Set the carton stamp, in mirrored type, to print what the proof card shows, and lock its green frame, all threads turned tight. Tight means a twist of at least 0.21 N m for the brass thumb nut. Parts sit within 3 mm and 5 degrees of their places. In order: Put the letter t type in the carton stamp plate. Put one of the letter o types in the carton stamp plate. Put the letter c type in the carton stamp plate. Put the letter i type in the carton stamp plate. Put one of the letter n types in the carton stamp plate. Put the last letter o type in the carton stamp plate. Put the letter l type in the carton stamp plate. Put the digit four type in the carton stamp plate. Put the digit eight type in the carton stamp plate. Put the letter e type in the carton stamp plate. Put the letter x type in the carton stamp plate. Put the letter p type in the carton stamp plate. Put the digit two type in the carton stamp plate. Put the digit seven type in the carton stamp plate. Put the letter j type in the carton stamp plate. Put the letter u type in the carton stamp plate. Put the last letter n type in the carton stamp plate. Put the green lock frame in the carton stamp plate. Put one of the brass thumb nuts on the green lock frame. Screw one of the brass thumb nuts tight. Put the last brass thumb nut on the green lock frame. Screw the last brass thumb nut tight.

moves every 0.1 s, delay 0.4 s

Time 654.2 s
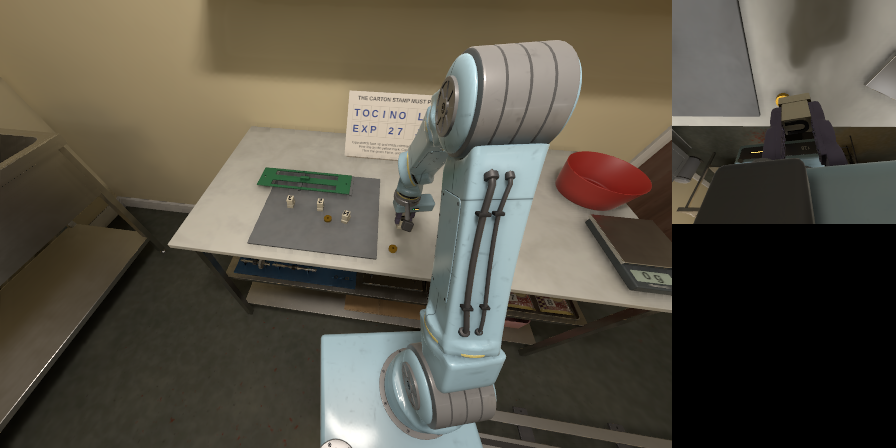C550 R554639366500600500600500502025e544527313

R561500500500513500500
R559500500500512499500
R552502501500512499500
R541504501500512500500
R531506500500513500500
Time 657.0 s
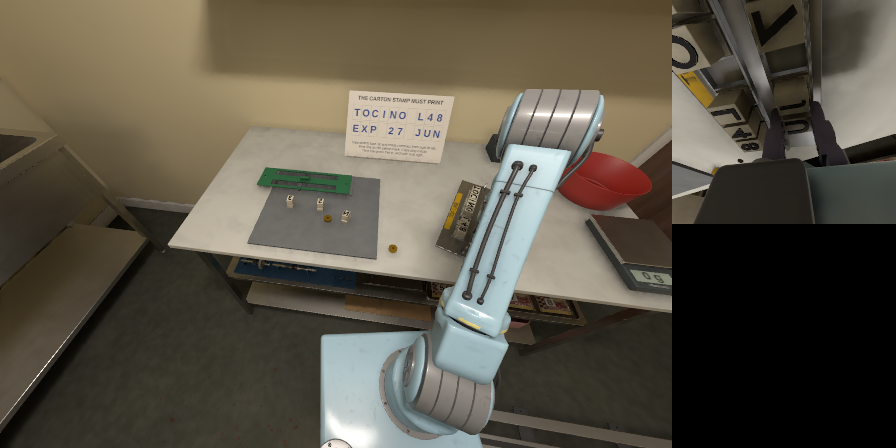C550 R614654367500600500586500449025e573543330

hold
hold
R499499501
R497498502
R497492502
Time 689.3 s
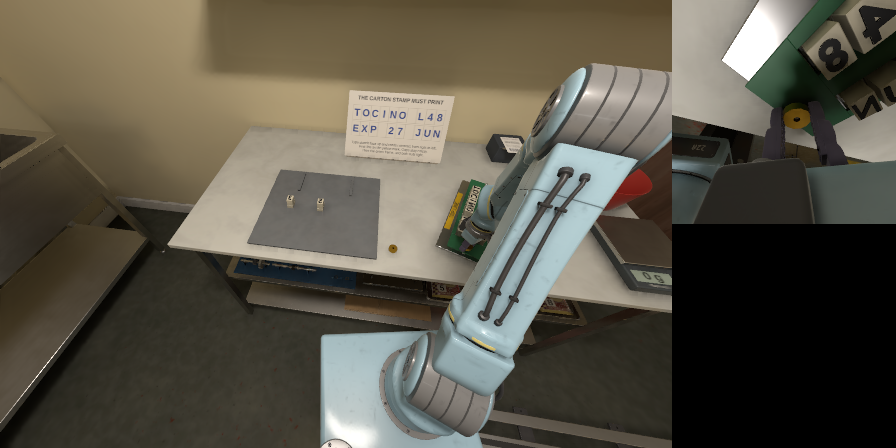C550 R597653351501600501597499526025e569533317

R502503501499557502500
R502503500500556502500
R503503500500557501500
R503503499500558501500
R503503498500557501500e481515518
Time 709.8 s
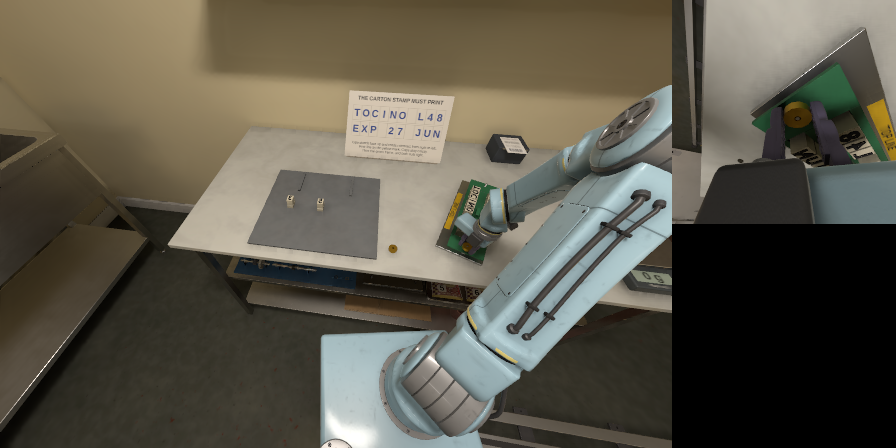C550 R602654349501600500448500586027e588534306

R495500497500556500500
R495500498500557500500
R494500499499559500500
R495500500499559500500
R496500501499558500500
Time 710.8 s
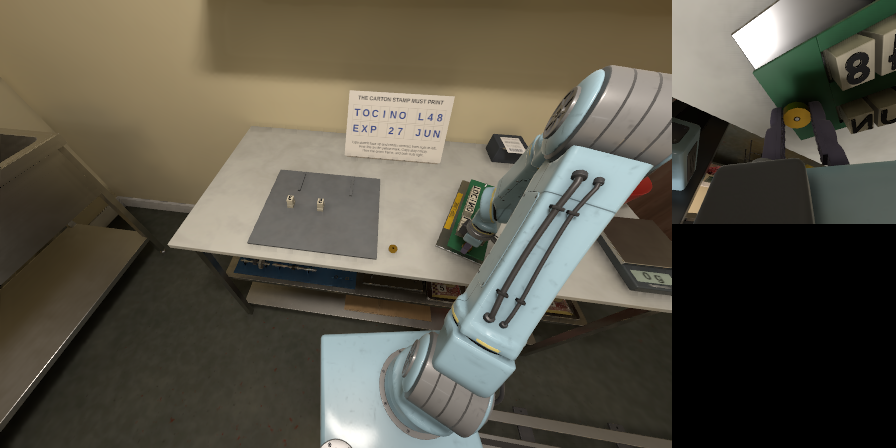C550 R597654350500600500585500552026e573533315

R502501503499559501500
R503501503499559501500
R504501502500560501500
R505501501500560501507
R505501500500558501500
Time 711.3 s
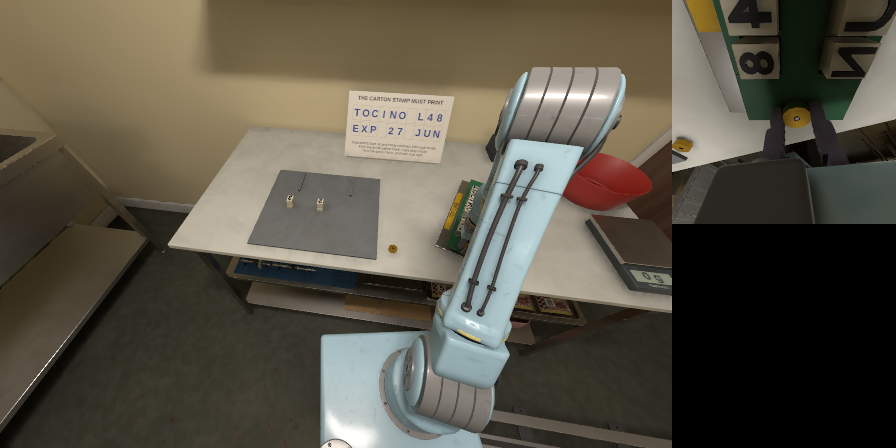C550 R597654354500600500585500448026e562536324

R506501499500558500500
R506501498500559500500
R505501497500555501500
R503500498500533501500e487512512
R501500499500512500500
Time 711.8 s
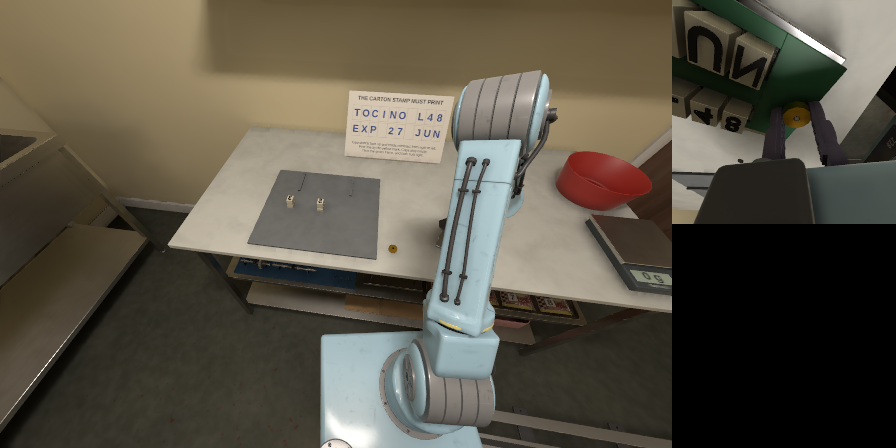C550 R600654355500600500492500400026e552541332

hold
hold
R502500501500501500513
R503499503500497500500
R499499504500476500500
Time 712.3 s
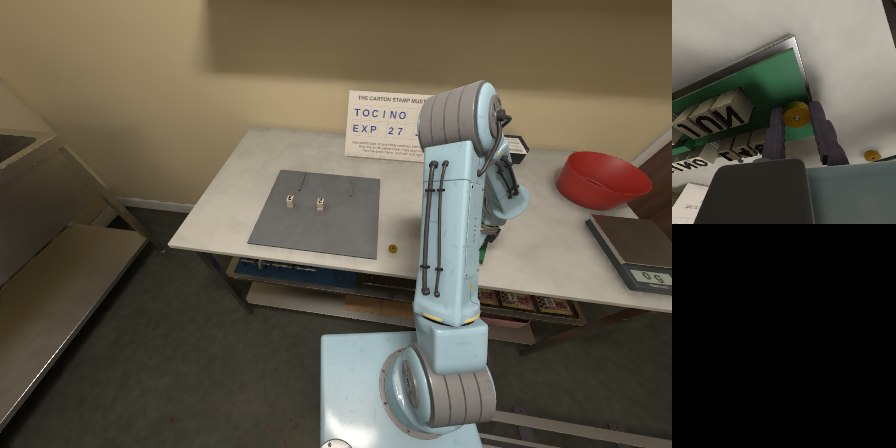C550 R602654355500600500435500424026e546546337

R494499503500454500500
R492499502500444500500
R491499501500443500500
R490500498500442499500
R491500496500443499500
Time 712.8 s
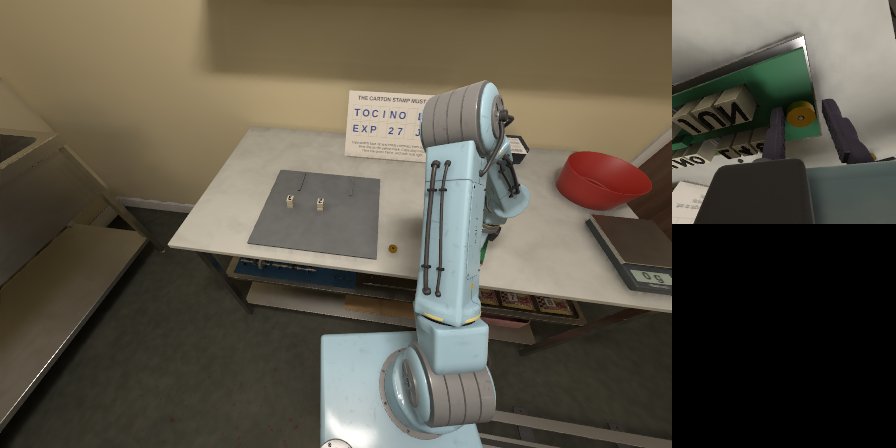C550 R602653356500600500455500410039e550543334

R493500495500443500500
R495500493500443500500
R496500492500443500500
R497499492500443500500
R499500491500443500500
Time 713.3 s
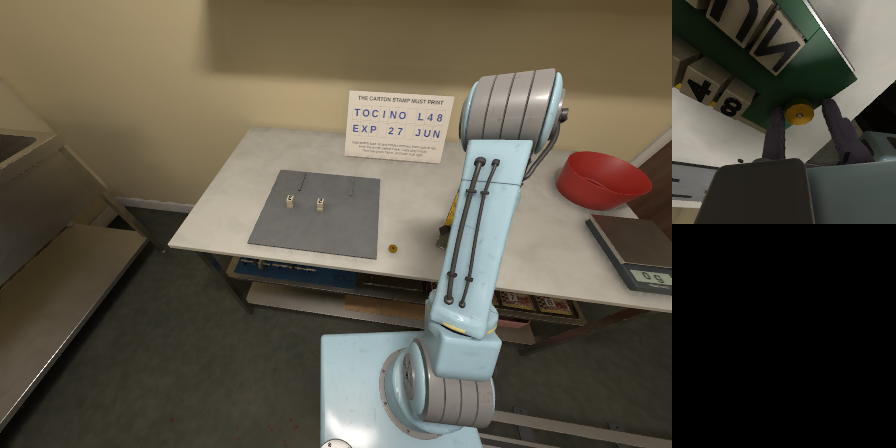C550 R597653355500600500560500420039e559536325

R501500491500443500500
R503500492500442500500
R505500492500443500500
R506500494500444500500
R508500496501444500500
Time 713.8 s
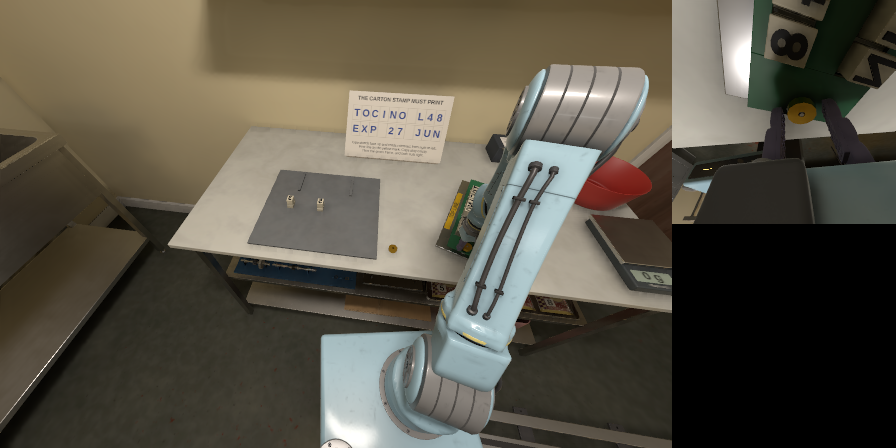C550 R596653351500600500599500517039e570533316

R509500497501442500500e519501488
R509500499500442500500
R508500502500443500500
R508500502500447500500
R504501504500467500500
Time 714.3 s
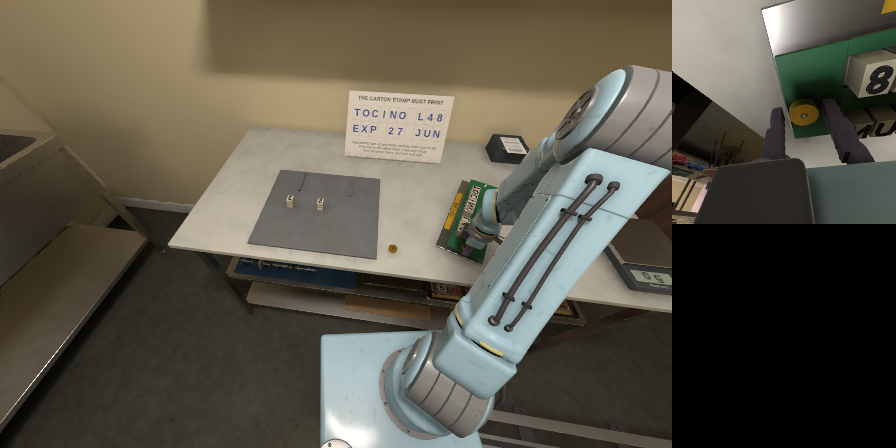C550 R599654347500600500530500595039e581532309

R499502505500489500486
hold
hold
hold
R500500500500500500493
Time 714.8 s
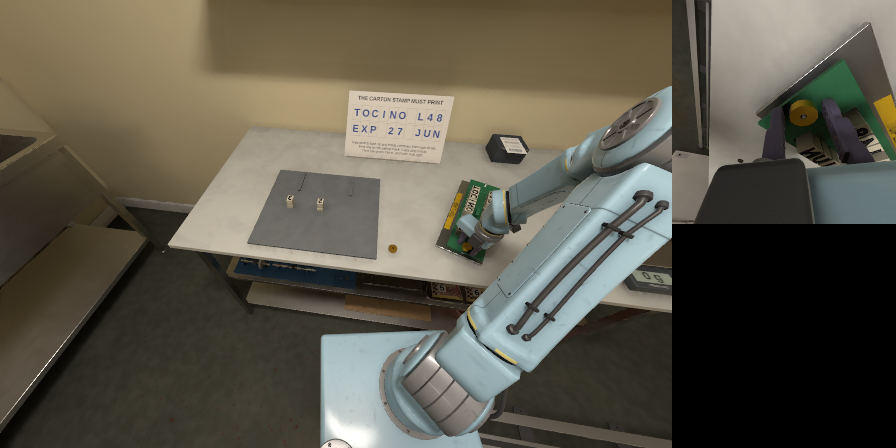C550 R602654349500600500448500586039e589534306

hold
hold
R498500498500523500500
R496500497500545500500
R495500497500552500500
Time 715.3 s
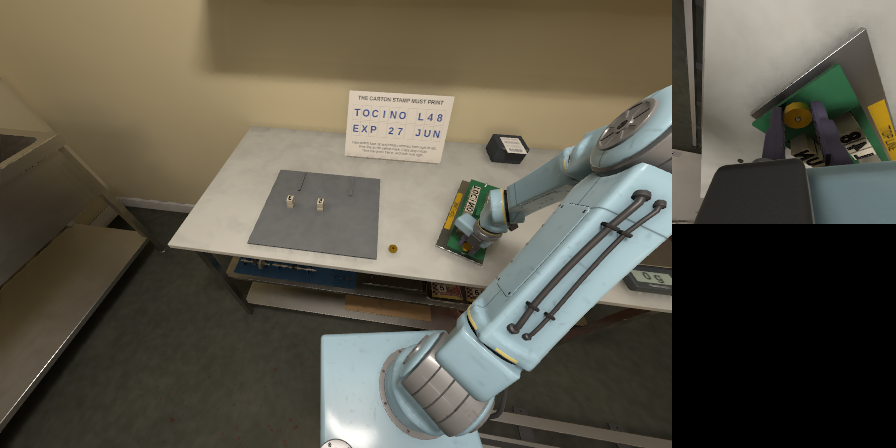C550 R602654349500600500448500586027e589535306

R495500498500553500500
R495500499500554500500
R495500500500554500500
R496500501500554501500
R497500501500553501500
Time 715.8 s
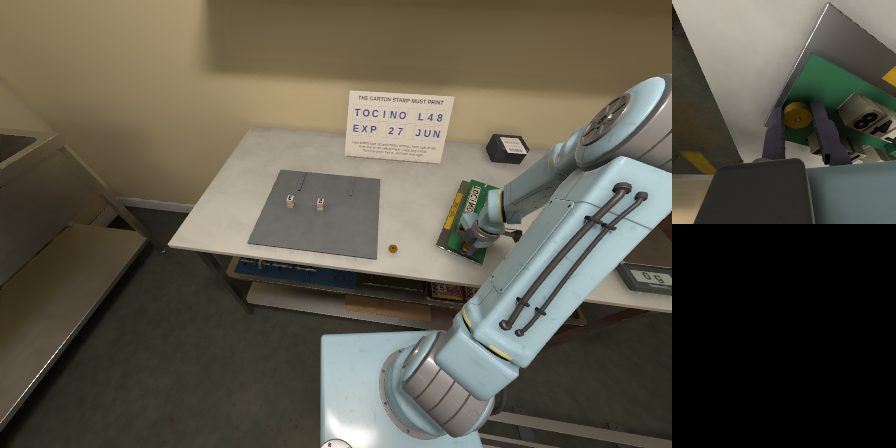C550 R600654349500600500508500600027e582533310

R497500502499554500500
R498501502499554500500e478503515
R499501503499553500500
R500500503499553501505
R501500504500554501500
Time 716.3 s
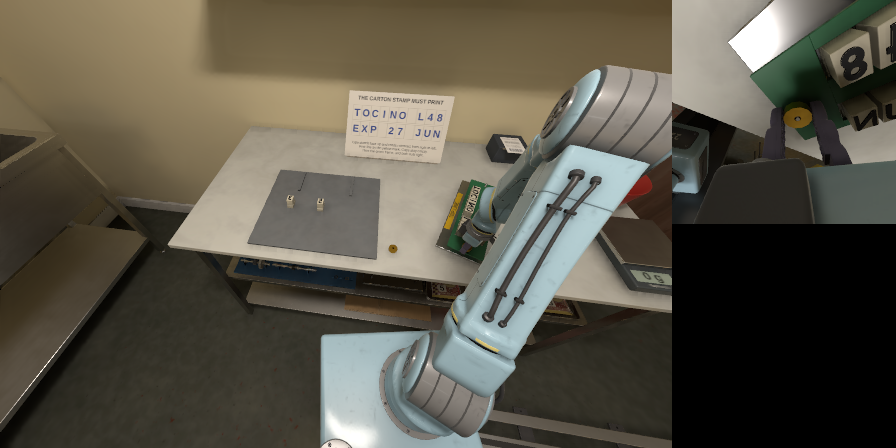C550 R597654350500600501588500547027e572533316

R502501504500554500500
R504501504500554500500
R506501504500552500500
R506500503500545500500
R506501501500537500500
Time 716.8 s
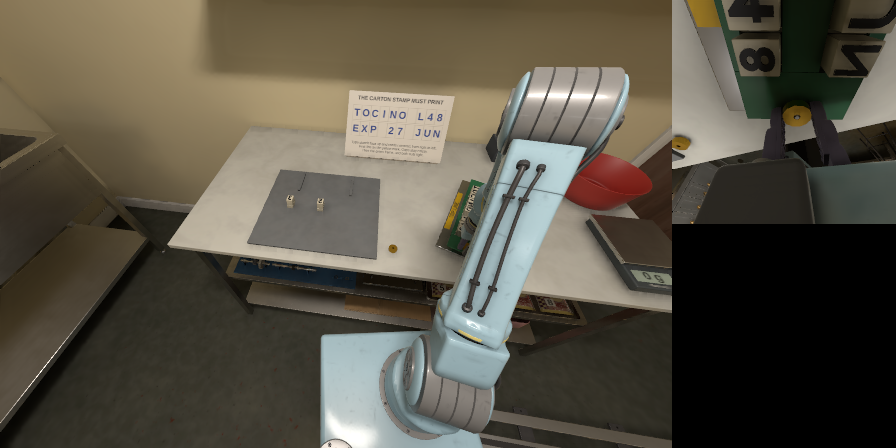C550 R597654353500600500587500451027e562535323

R505501500500533500500
R507501500500533500500
R508501499500533500500
R510500498500534499500e489510512
R511501498499533499500e488511513
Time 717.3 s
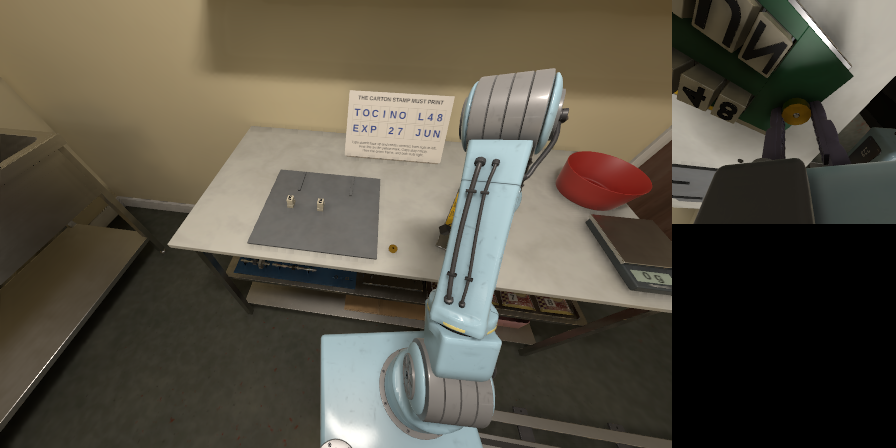C550 R598654355500600500523500403027e555539329

R510501497500530499500e491509511
R507501497500518499500e495505506
R504500497499506499500
hold
hold
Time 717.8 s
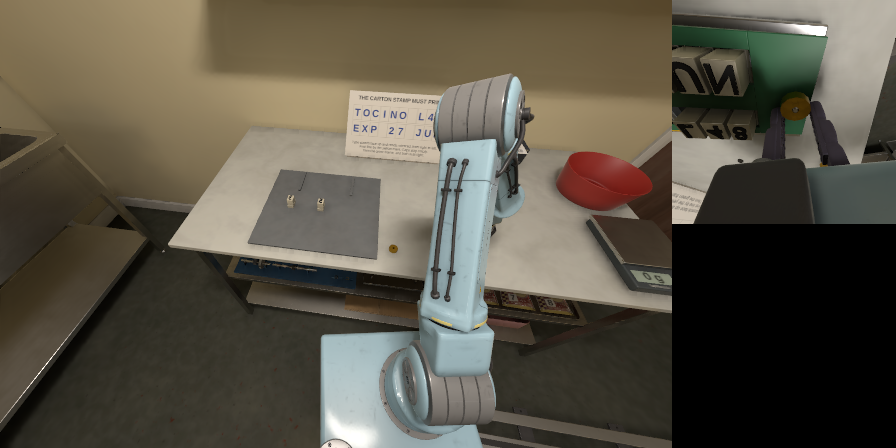C550 R600654355499600500463500407026e549543335

hold
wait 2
R503500497500511500500
R504500497500520500500
R503501496499524499500
R503500496499523499500
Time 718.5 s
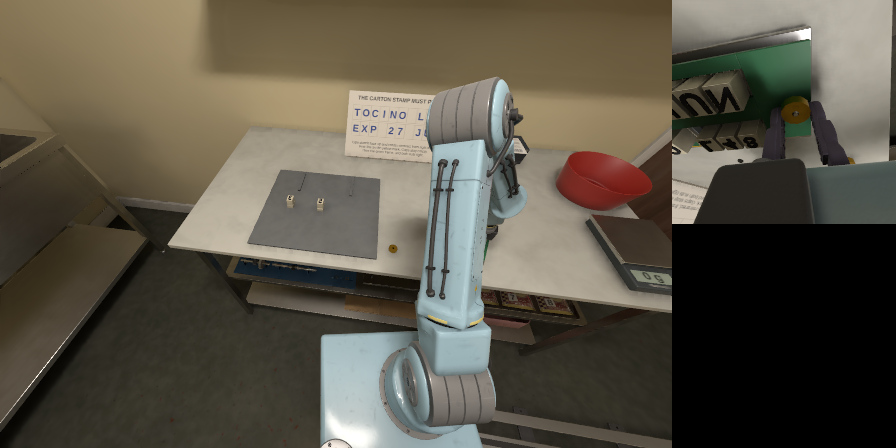C550 R601654355500600500454500411026e548544335

R503500495499515500500
hold
hold
hold
hold
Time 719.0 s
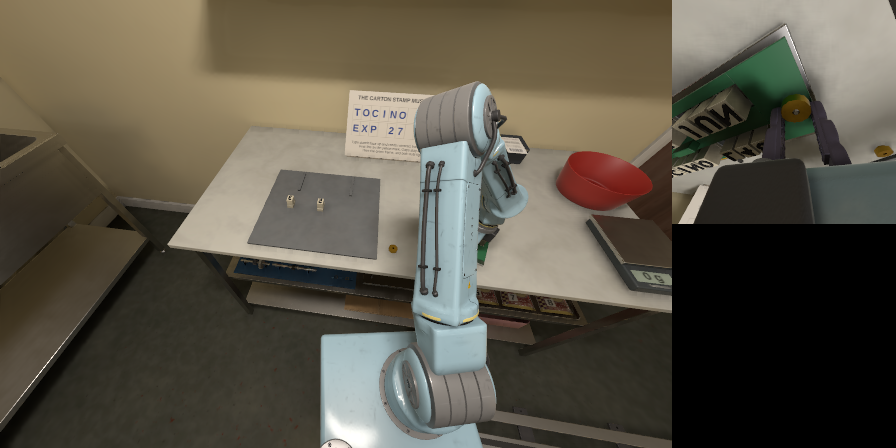C550 R602654355500600500427500432026e545547338

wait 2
R504500496499500500512
R505500497499496500500
R503499498499476499500
R499499500500455499500
R494499502500444500500
R491499502500442500500
R491500499500443500500
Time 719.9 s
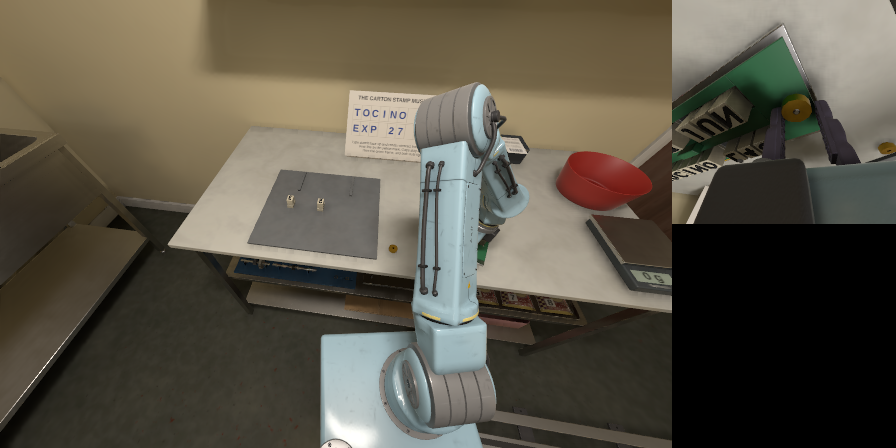C550 R602653355500600500437500422038e547545337

R492500497500443499500
R492500495500443499500
R493500494500443500500
R495500493500442500500
R497500492500444500500
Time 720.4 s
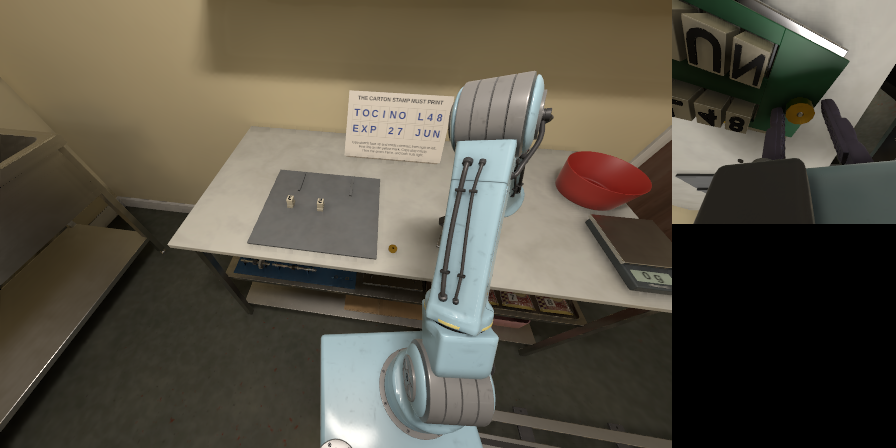C550 R599654355500600500530500405038e557538328

R498499491500443500500
R501500491500443500500
R503500491500444500500e516496487
R504500492500444500500
R505500493500442500500
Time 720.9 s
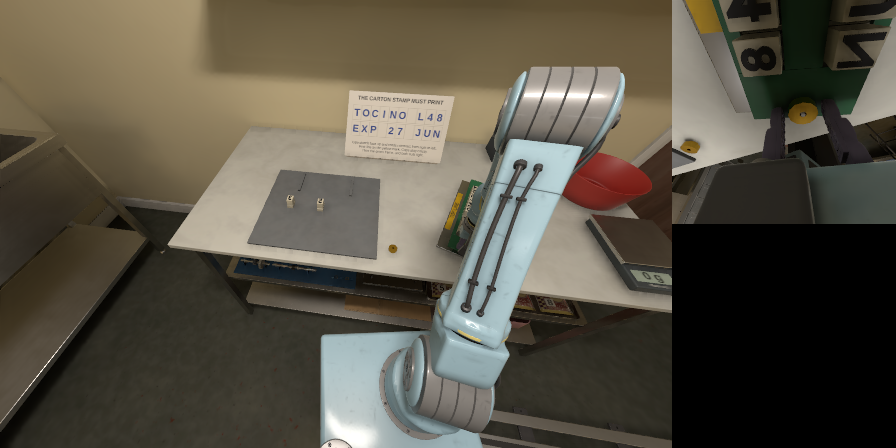C550 R596654352500600500599500483038e567533319

R508500494500443500500
R508500496500443500500
R508500498501443500500
R509500500501443500500
R508500502500447500500
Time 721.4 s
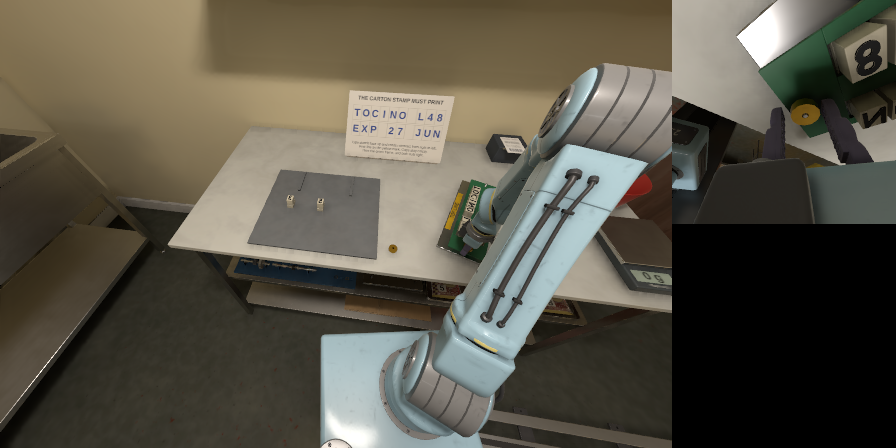C550 R598654347500600500560500580038e578532311

R504501504500467500500
R500502505500489500486
hold
hold
hold
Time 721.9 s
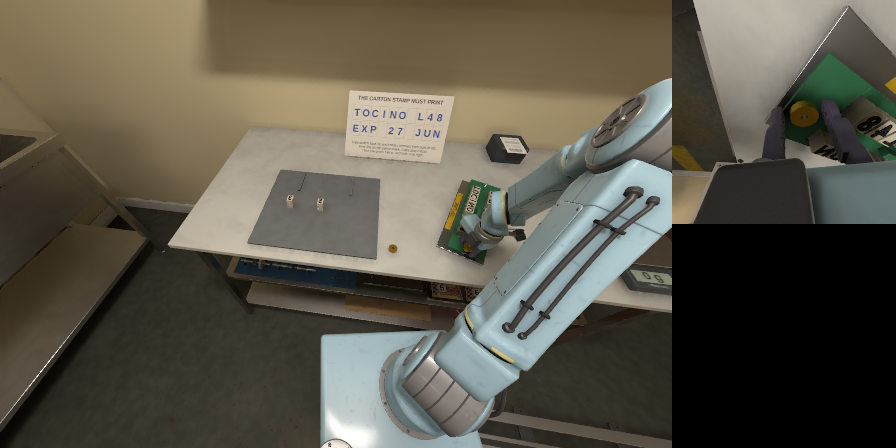C550 R602654347500600500462500593038e588534306

R500501499500504500497
R499501498500519500500
R497501497500534500500
R495501498500541500505
R495501498500543500500
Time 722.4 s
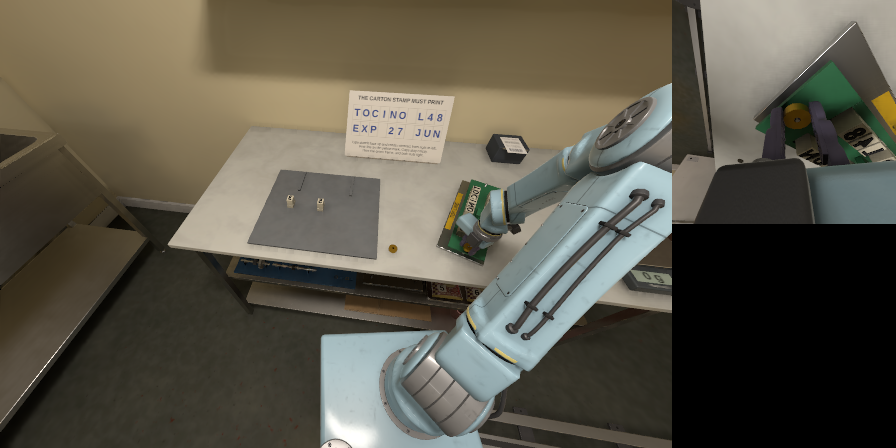C550 R602654349500600500459500591026e588534307

R495501499500544501500
R496501499499543501500
R496501499499538500500e484499511
R496501499500535500500e484499510
R496501500500534500500
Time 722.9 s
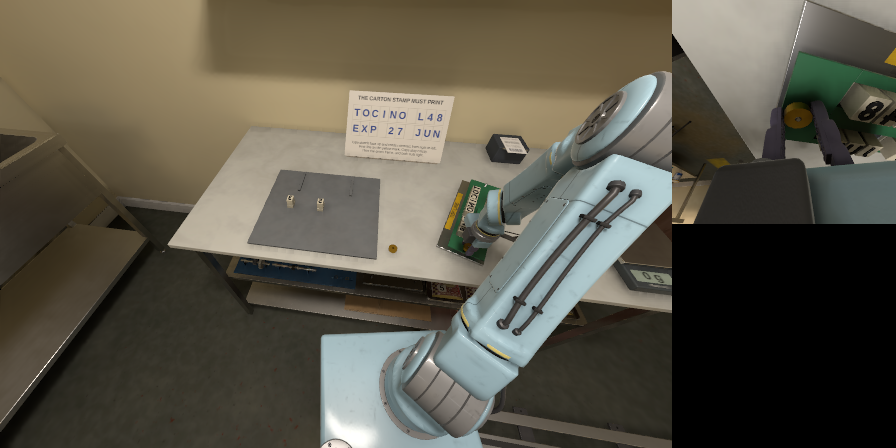C550 R600654348501600501523499597027e581533310

R496501501499533501500
R496501502499533501500
R496501501500532500500
R496501502500532500500
R497501502499530501500
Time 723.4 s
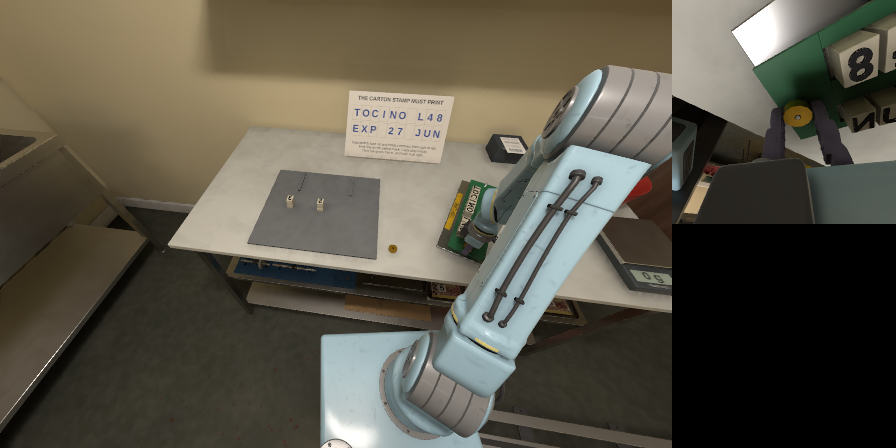C550 R598654349501600501579499562028e574533315

R498501501499520501500
hold
hold
hold
hold
